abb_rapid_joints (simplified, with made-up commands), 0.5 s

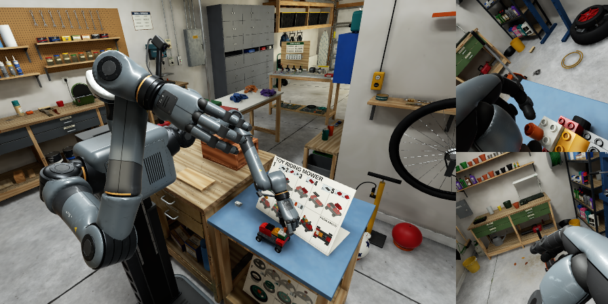R joints 78 17 -12 114 32 -114 101, 537 13 1528, 33 75 -57, 91 -41 -1, 96, tips 17 -13 122, 29 106 123, 6 107 125, -18 107 121. L joints 9 88 -47 111 65 -15 7, 495 381 909, 7 -1 -100, -87 48 -7, 15, tips 17 -24 108, 26 -66 109, 6 -44 68, -13 -42 60. Torso joints 773. Base. Camera 832 -306 1687, -61 65 -46, 75 66 -7
T_ROB_R: MoveAbsJ [77.7,16.6,-11.8,113.6,32.3,-113.5,101.0], v10, fine, tool0;
T_ROB_R: g_MoveTo 96.0;
T_ROB_R: Set_thumb [16.9,-12.7,121.9];
T_ROB_R: Set_index [29.1,106.0,123.5];
T_ROB_R: Set_middle [5.6,107.0,124.6];
T_ROB_R: Set_ring [-18.0,106.8,121.1];
T_ROB_L: MoveAbsJ [8.8,88.4,-46.6,111.2,65.5,-14.6,6.7], v10, fine, tool0;
T_ROB_L: g_MoveTo 14.9;
T_ROB_L: Set_thumb [17.2,-23.6,108.0];
T_ROB_L: Set_index [25.7,-66.3,108.9];
T_ROB_L: Set_middle [5.6,-43.8,67.7];
T_ROB_L: Set_ring [-13.4,-42.0,59.9];
Set_torso [772.8];
Set_base [0.0,0.0,0.0];

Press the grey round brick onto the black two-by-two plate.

T_ROB_R: MoveAbsJ [77.7,16.6,-11.8,113.7,32.3,-113.6,101.0], v10, fine, tool0;
T_ROB_R: Set_thumb [16.8,-12.7,121.9];
T_ROB_R: Set_index [29.1,105.9,123.5];
T_ROB_L: MoveAbsJ [2.8,89.9,-39.0,114.6,55.5,-17.3,21.8], v80, fine, tool0;
T_ROB_L: g_MoveTo 15.2;
T_ROB_L: Set_thumb [17.2,-24.6,107.7];
T_ROB_L: Set_index [26.0,-68.2,108.9];
T_ROB_L: Set_middle [5.6,-43.5,74.8];
T_ROB_L: Set_ring [-13.3,-40.4,66.8];
